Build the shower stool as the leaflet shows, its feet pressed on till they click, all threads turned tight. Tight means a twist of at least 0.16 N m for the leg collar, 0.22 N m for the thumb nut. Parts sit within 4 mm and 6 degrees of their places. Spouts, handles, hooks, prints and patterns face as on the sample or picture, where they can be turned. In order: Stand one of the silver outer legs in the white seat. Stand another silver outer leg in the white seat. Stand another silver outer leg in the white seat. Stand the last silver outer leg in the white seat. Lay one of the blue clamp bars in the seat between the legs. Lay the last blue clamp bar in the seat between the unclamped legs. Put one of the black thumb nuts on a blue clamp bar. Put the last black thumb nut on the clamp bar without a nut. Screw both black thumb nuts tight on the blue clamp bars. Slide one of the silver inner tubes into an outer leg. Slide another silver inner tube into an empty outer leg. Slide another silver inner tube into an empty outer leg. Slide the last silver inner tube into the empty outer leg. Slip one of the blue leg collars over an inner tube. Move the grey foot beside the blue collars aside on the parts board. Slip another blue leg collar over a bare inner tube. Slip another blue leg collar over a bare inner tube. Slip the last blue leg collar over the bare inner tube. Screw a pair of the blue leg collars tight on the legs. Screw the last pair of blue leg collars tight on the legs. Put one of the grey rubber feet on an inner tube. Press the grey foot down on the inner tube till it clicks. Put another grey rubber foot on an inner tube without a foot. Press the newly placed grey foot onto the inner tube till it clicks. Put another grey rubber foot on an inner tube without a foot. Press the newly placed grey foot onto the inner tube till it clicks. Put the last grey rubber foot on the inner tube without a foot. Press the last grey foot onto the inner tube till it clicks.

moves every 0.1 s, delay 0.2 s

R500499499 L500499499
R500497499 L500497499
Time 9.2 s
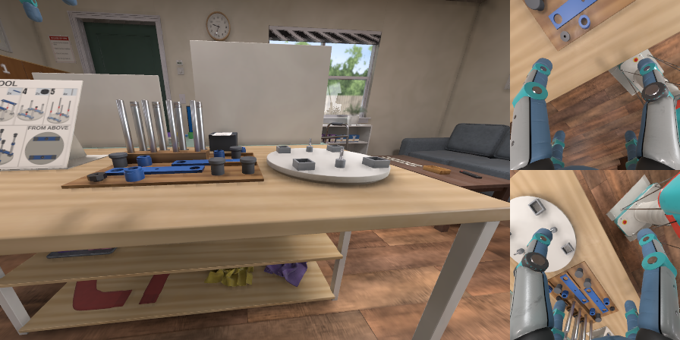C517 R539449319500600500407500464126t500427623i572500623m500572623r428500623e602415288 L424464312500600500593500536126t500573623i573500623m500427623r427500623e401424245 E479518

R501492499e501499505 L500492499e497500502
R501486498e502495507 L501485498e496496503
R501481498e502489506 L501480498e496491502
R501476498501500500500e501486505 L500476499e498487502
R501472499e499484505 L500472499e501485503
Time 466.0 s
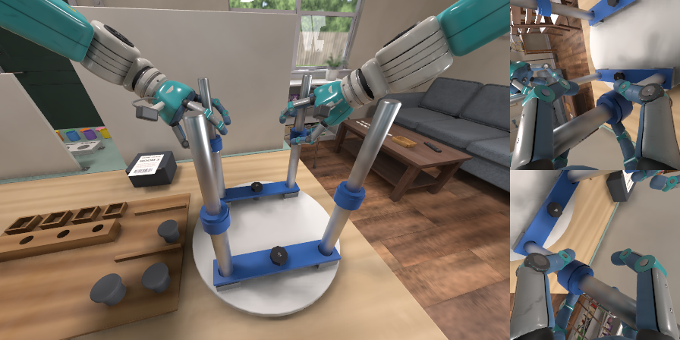C536 R525539347438566544503446584063t500460623i536500623m500536623r461500623e607457298 L480539335575566503457553427062t500539623i536500623m500464622r460500623e409462283 E492536

R500498498500475500500m500501500e497509503 L500498501500473500500i501500500m500499500
R500498498500475500500 L500498502500473500500
R500499497499476500500 L500498502500472500500
R500498497499476500500 L500499500500472500500
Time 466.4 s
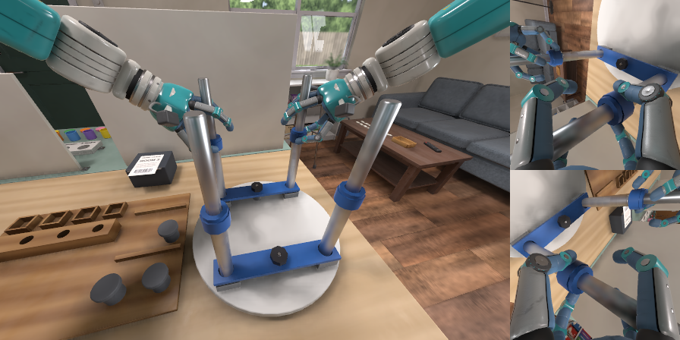C536 R524539346427565519473446580064t500461623i538500623m500539623r461500623e607458298 L480539336568566533490553416064t500539623i538500623m500462623r461500623e404458280 E492536

R500498498500476500500 L500498500500473500500
R500498498500476500500 L500498500500473500500
R500498498500476500500 L499499501500472500500e512510506
R500498498500476500500 L499499501500472500500
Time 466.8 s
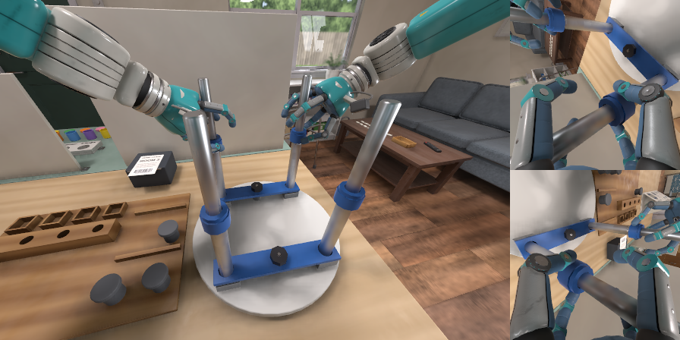C536 R525539345425566488443447563064t500461623i539500623m500539623r461500623e599465302 L479539337546566560528553420064t500539623i538500623m500461623r461500623e403460280 E492536

R500498498500476500500 L499498500501472500500
R500498497500476500500 L499498500501472500500e516518507
R501499498500475500500 L498498500500473500500
R500498498500482500500 L498499499500480500500e514518504
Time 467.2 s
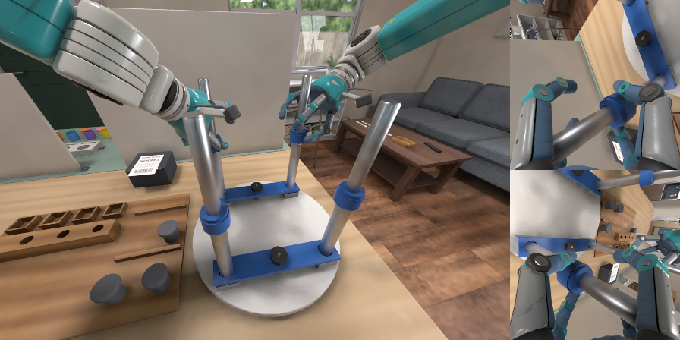C536 R525539344433566466427447542064t500461623i539500623m500539623r461500623e590469305 L478539338522566572555553435064t500539623i538500623m500461623r461500623e409464282 E492536

R500497499500492500500 L499498499500490500500
R501498499
hold
Ri499500500m500499500r501500500 Lt500499500m500501500r501500500
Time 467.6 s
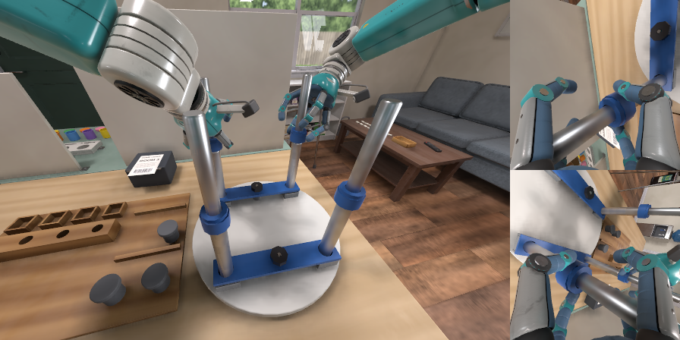C536 R525539343443565450418447522064t500461623i539500623m500539623r461500623e578476306 L477539338500566575571553453064t500539623i538500623m500461623r461500623e414470284 E492536

R500499499t500509500i491500500m500491500r509500500 Lt500491500i491500500m500509500r509500500
R500500498500501500500t500502500i497500500m500497500r503500500 L500499498501502500500t500498500i497500500m500503500r503500500
R500500498500502500500t500507499i489500498m500489498r511500498 Lt500494499i490500498m500510498r511500498
R500499499500502500500t500501500i495500500m500495500r500500499 L501499498500502500500t500490497i485500495m500515495r517500495
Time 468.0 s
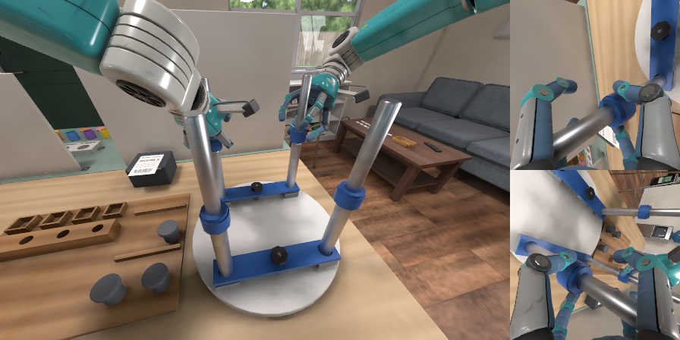C536 R525539343444566450418447522060t500463623i537500623m500537623r463500623e578476307 L477539338500566575571553453060t500537623i537500623m500463623r463500623e414470284 E492536

R501498499500505500500t500499500r499500500 L501499499500506500500t500486495i481500493m500519493r522500492
R500498499500511500500t500502500i499500500m500499500r503500500 L501499499500513500500t500488496i486500495m500514495r520500493
R500498499500515500500t500508498i491500497m500491497r513500497 L501499499500517500500t500485496i489500497m500511497r523500493
R500498499500517500500t500515496i483500494m500483494r521500494 L501498498500518500500i494500499m500505499
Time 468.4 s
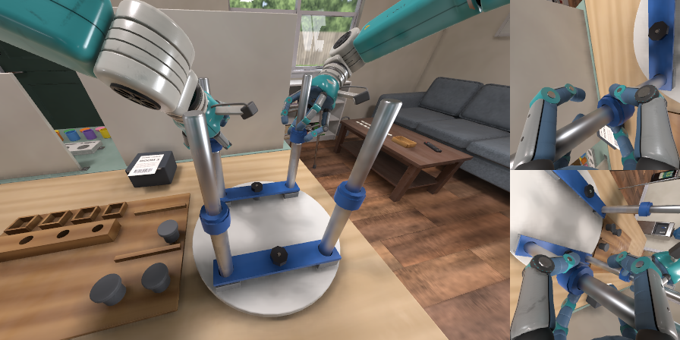C536 R525539343441565452419447526050t500466623i530500623m500529623r465500623e580475306 L477540338504566575568553450040t500532622i522500619m500478619r467500622e413470284 E492536

R500498499500517500500t500516495i482500493m500482493r523500492 L501498498501519501500i497500500m500503500r523500493e486492495
R500498499500516500500i488500495m500488495 L501498498501519501500
R500497499500516500500t500514495i495500498m500495498 L501498499500518500500
R500497499500516500500m500499500 L500498499500518500500
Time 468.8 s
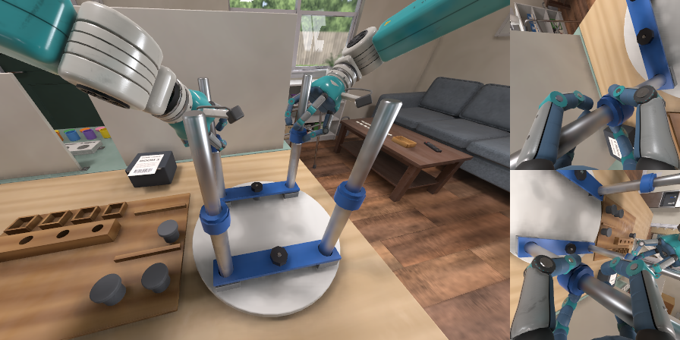C536 R524540344431566469429447546032t500468623i514500617m500514617r467500623e593468304 L478540337526566571550554432030t500531623i512500616m500487616r467500623e404467281 E492536

R500498499500516500500i501500501m500501501 L500498499501518500500
R500498499500516500500 L501498499501518500500
R500497499500517500500 L500498499500519500500
R501497499500516500500 L500499498500519500500
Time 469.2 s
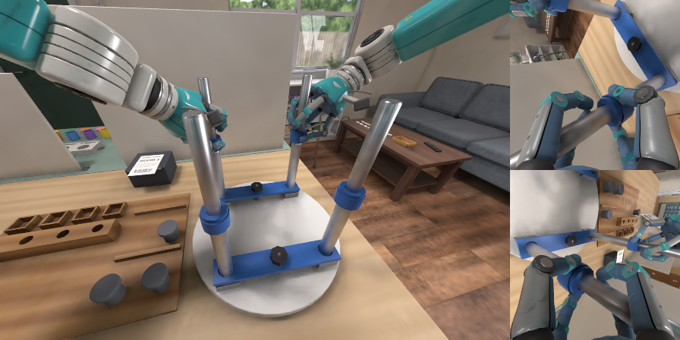C536 R524540345426566484440447559029t500468623i511500616m500511616r467500623e599465302 L479540337542566563533553422030t500531623i512500617m500488617r467500623e401465279 E492536

R501498499500516500500 L500498498500518500500
R500498499500516500500 L500498498500518501500
R501498499500516500500 L501499498501518501500
R500498499500516500500 L500499498501518500500
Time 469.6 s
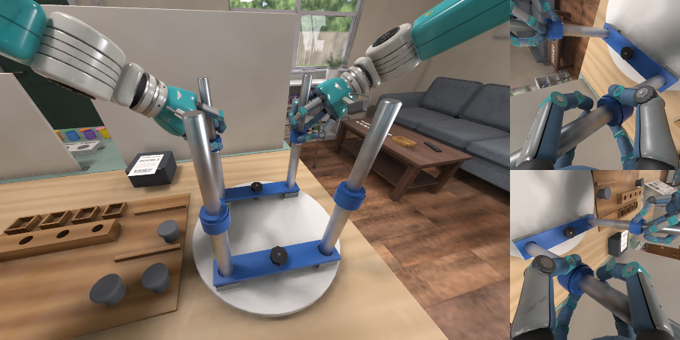C536 R524540345425566503456446572030t500468623i512500617m500512617r467500623e605462300 L479540336558566549511553416030t500531623i512500617m500488617r467500623e400461279 E492536

R500498499500516500500 L500499498500518500500
R500498499500516500500 L500499498500519501500
R500498499499516500500 L500499498500519501500
R500498499500516500500 L499499498500518500500e509505504
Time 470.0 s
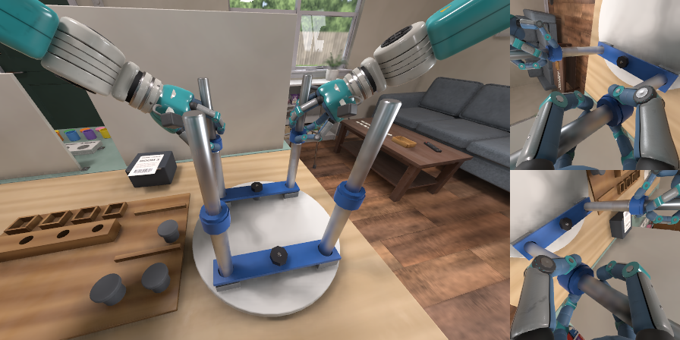C536 R524540346427565521474446580030t500468623i512500617m500512617r467500623e607459298 L480540336569565532488553416030t500531623i512500617m500488617r467500623e405457280 E492536

R500498499500516500500 L499499497500518500500
R501498499500516500500 L499499497500518500500
R500498499500516500500 L499500498500518501500
R500498499500517500500 L499500498500518501500
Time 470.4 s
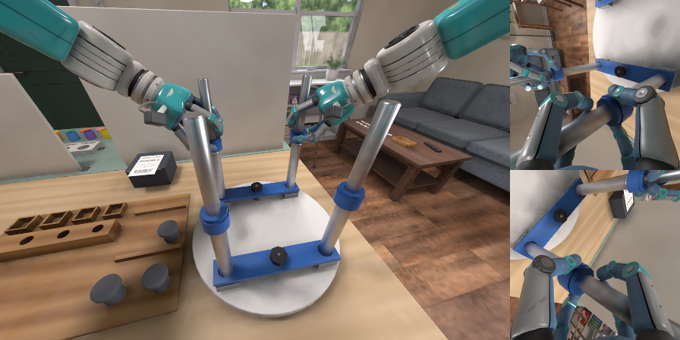C536 R525540347434565537495446584030t500468623i512500617m500512617r467500623e607457298 L480540335575565512466553423030t500531623i512500617m500488617r467500623e409458282 E492536

R501498499500516500500 L498500497500519500500
R501498500499516500500 L498500497500518500500
R501498499499516500500 L498500497500518500500
R501498499500516500500e495507503 L498500498500518501500
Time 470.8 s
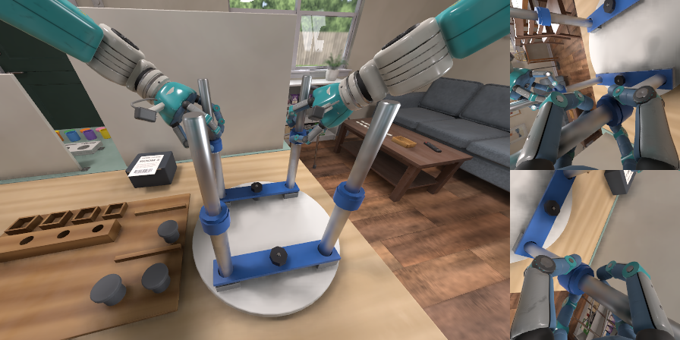C536 R525540347445565552515446583030t500468623i512500617m500512617r467500623e605457299 L480540335575566491446553435029t500531623i512500617m500488617r467500623e416463285 E492536

R501498499500513500500 L498500498500515501500t500486495r523499492
R501498499500509499500 L498500498500510500500r523499492
R500498499500507499500 L498500498500507500500r523499492
R501498499500506500500 L497500498500506500500r523498492
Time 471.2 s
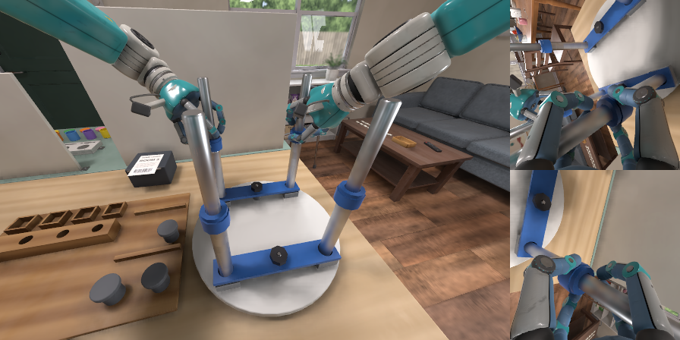C536 R525539348458565563534447578030t500468623i512500617m500512617r468500623e602458300 L480539334570566472430553452029t500530623i512500617m500488617r467500623e426472286 E492536

R501498499500505500500 L498500498500506501500t500487495r523498492
R501498499500505500500 L498500498500506501500m500499500r523498492
R500498499501504499500 Li501500500r523498492
L498500498499501500500r523498492
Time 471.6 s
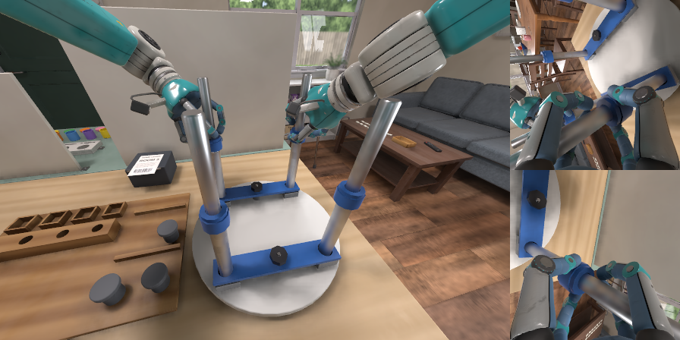C536 R526539348463566566540447575030t500468623i512500617m500512617r468500623e601459301 L480539334567566466427554458029t500530623i512500617m500488617r467500623e430475287 E492536

Lr523498492
R501498499500500500500 Lm500501500r524498492
L500498499500500500500i499500500r524498492
Lr524498492
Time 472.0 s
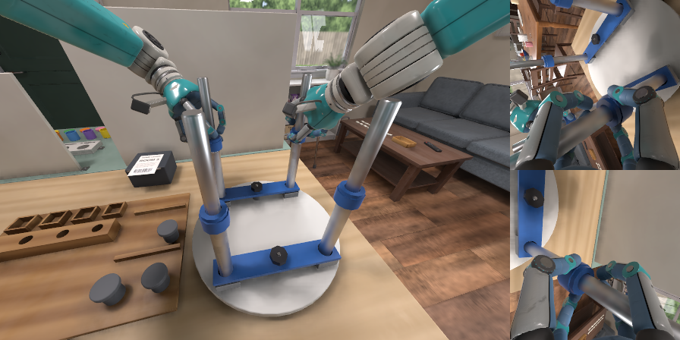C536 R526539348466565568542446573030t500468623i512500617m500512617r468500623e600459301 L480539333566565463425554461030t500530623i513500617m500487617r466500623e432478286 E492536

Lr524497492
Lr524497492
Lr524497492
L500498499500500500500r524497492
Lr524497492
Lr524497492
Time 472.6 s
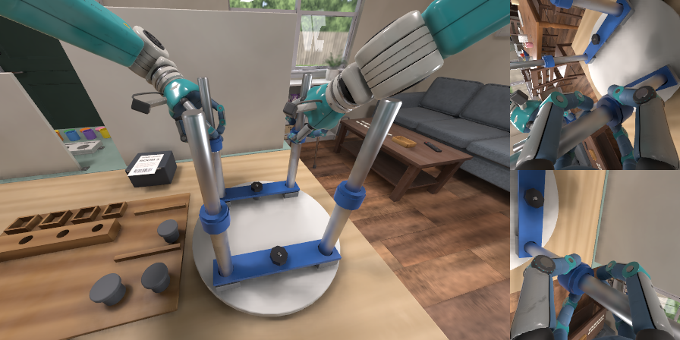C536 R526539348466565568543447573030t500468623i512500617m500512617r468500623e601459301 L480539333566565463425554462029t500530623i512500617m500488617r467500623e433478286 E492536

Lr524497492
Rt500509497r514500496 L500499499t500491497r516498495
R500498499500499500500t500502499r503500499 L499500498500498501500t500498499r504499499
Rt500499500i501500500m500501500r499500500 L498500498t500501500i501500500m500499500r499500500
R500499499500498500500t500498500i503500500m500503500r498500500 L497500498500498501500t500502500i503500500m500497500r498500500
R500499498500496499500t500497500i504500501m500504501r497500500 L498501499500495500500t500503500i504500501m500496501r498500500
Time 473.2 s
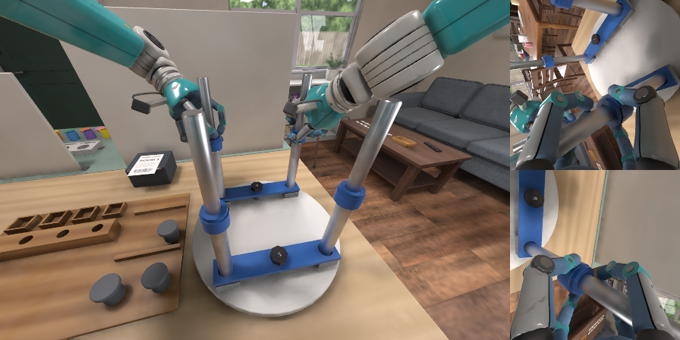C536 R526539348466565567542447573031t500467623i512500617m500512617r467500623e601459301 L480539333566566463425554461029t500531623i512500616m500488617r466500623e432478286 E492536

R500499498500489499500t500495500i509500502m500509502r495500500 L499501500499487500500t500505500i509500502m500491502r496500500
R499498498500481500500t500493500i519500504m500519504r493500500 L501499500499479500500t500507500i519500505m500482505r493500500
R499498498500477500500t500496500i519500505m500520505r495500500 L502497499500474500500t500504500i520500505m500481505r493500500
R500498498501476500500t500500501i516500504m500516504r499500500 L502496499501472500500i516500504m500484504r497500500
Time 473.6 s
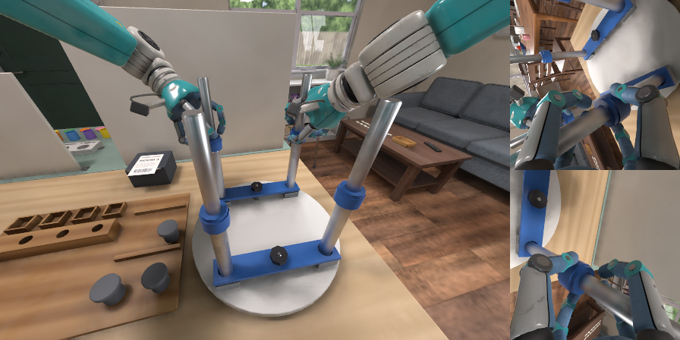C536 R526539348461566564536447576039t500463623i516500618m500516618r464500623e603459300 L480540334569566469429553455037t500534623i516500617m500484617r462500623e427473286 E492536

R499498498501476500500t500502500i510500502m500510502r501500500 L501497500500472500500i510500502m500490502r502500500
R499499498500476500500t500502500 L501497501500473499500m500494501r504500500
R499498499500476500500 L501498501500473499500
R500498498500476500500 L501498501500473500500i502500500
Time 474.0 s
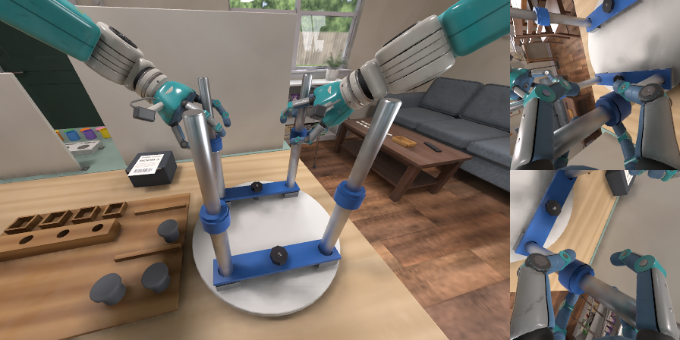C536 R525539347441565548508446584062t500460623i535500623m500535623r460500623e607458298 L480540335575566498452553430060t500538623i535500623m500465623r457500623e413461284 E492536

R500498498499476500500m500501500 L500498500500472500500
R500498498499476500500e494506504 L500498501501472500500r501500500
R499498498500475500500 L499498501500472500500
R500499497500476500500 L499498501500473500500
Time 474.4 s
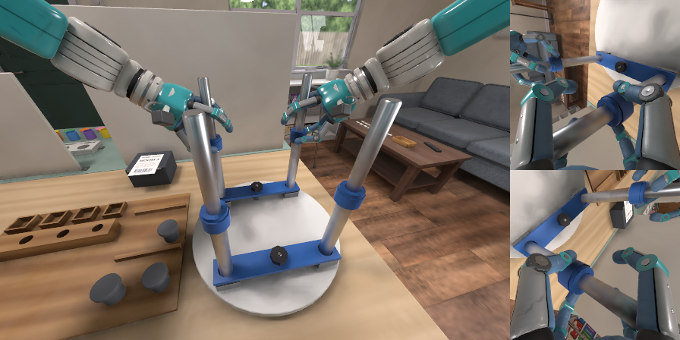C536 R525539346428566520474447580063t500461623i538500623m500538623r461500623e605458299 L480539336568566532488553416063t500538623i538500623m500462623r460500623e403457280 E492536

R500498497500476501500 L500498501500473500500
R500498498500476501500 L499499501500472500500
R500499498500475500500 L498498501501472500500
R500499498500475500500 L498498501501472500500e509516505
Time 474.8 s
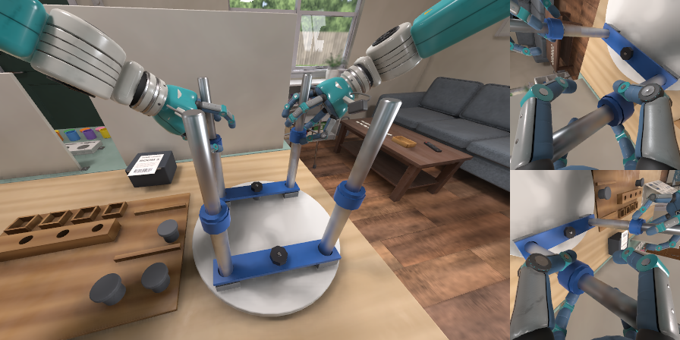C536 R524539345425565493447446566063t500461623i538500623m500538623r461500623e600463302 L479539337550566556522553418063t500538623i539500623m500462623r461500623e400463279 E492536

R500498497500476500500 L499498500500472500500
R500498497500476500500 L500498500500472500500
R500498498500476500500 L499499500500472500500e525510509
R500499498500477500500 L498500500500473500500
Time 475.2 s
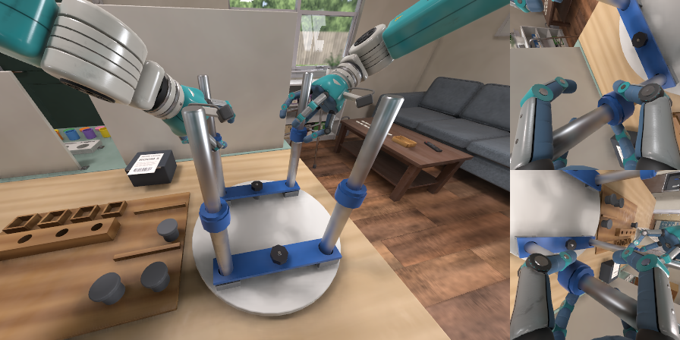C536 R525538344431565470429446546063t500461623i538500623m500538623r461500623e592467304 L478538337527566570549553431063t500538623i539500623m500462623r461500623e404467281 E492536

R501499499500485500500 L499498500500483500500
L500499499500494500500
L500498499
hold
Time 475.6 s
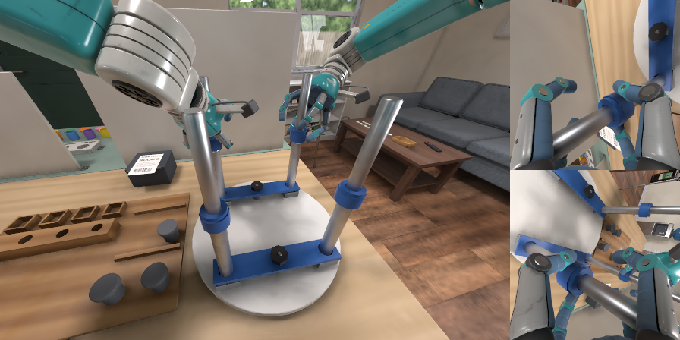C536 R525539343443565450419446522063t500461623i538500623m500538623r461500623e578475306 L477539338500566575570553453063t500538623i539500623m500462623r461500623e413471284 E492536

R500498499
hold
Rt500507500i493500500m500493500r507500500 Lt500493500i493500500m500507500r508500499
R500498499t500502500i498500500m500498500r502500500 L500499498t500498500i498500500m500502500r503500499
R500498499500501500500t500506499i491500499m500491499r509500499 L500499498500501500500t500494499i491500498m500509498r510500498
